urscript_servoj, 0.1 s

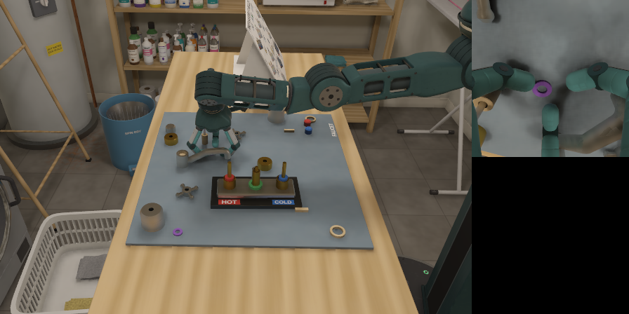R joints -19 75 24 -41 -102 -91, 664 130 13, 0 -1 -100, -22 98 0, 35, tips 0 -26 136, 23 13 137, -23 13 136. Torso joints 553. Base. Camera 390 1001 680, 19 -78 -60, -97 -25 1
servoj([-0.3375, 1.3163, 0.4179, -0.7144, -1.7730, -1.5910])
rq_move(194)
set_thumb([0.000, -0.026, 0.136])
set_index([0.023, 0.013, 0.137])
set_middle([-0.023, 0.013, 0.136])
set_torso([0.553])
set_base([0.000, 0.000, 0.0000])

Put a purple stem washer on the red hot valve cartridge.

servoj([-0.3374, 1.3135, 0.3879, -0.7105, -1.7479, -1.5692])
rq_move(202)
set_thumb([0.000, -0.021, 0.136])
set_index([0.019, 0.011, 0.137])
set_middle([-0.020, 0.012, 0.136])
